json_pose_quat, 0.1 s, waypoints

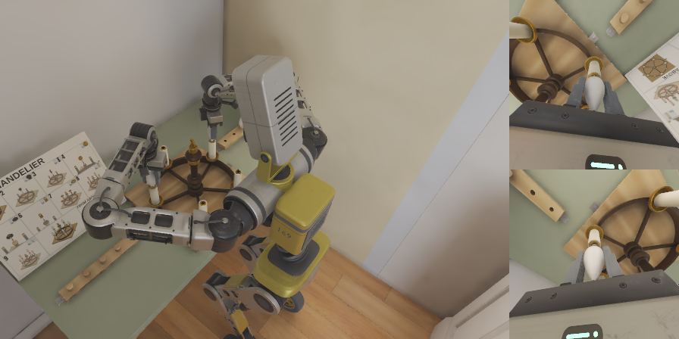R 420 -152 195, 0 0 -100, -85 53 0, 33. L 419 153 184, 0 0 -100, 85 53 0, 32. Base. Camera -284 627 1147, 36 -57 -74, -79 -61 8
{"right": {"position": [0.420, -0.152, 0.195], "rotation": [0.001, -0.483, 0.876, 0.000], "gripper": 0.033}, "left": {"position": [0.419, 0.153, 0.184], "rotation": [0.000, -0.486, -0.874, 0.000], "gripper": 0.032}, "base": [0.000, 0.000, 0.000]}

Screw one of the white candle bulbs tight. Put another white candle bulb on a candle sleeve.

{"right": {"position": [0.420, -0.152, 0.187], "rotation": [0.001, -0.479, 0.878, 0.000], "gripper": 0.023}, "left": {"position": [0.419, 0.153, 0.183], "rotation": [0.001, -0.485, -0.875, 0.000], "gripper": 0.023}}
